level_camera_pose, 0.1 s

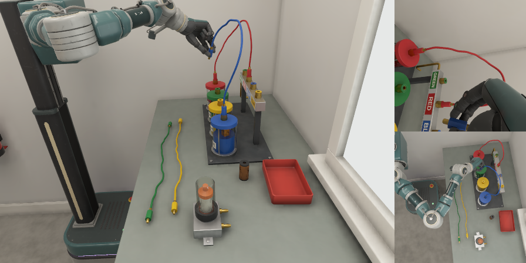R 32 226 971, 59 79 -16, 41 -12 91, 10, tips 15 34 124, 24 58 126, 6 58 125, -10 42 56, -22 41 51. Base. Camera 1356, -2 49 87, 100 5 0
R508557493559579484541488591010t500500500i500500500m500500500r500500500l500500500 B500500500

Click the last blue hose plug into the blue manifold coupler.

R522557490567572482536490593000t503526490i497487495m499488494l501499501
